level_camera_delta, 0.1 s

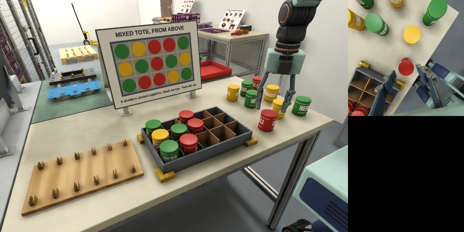R 326 330 583, 0 100 0, 94 0 -33, 68. Base. Camera 436, -2 53 85, 100 4 0

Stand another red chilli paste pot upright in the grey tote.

R500523500500500500500 B500500500
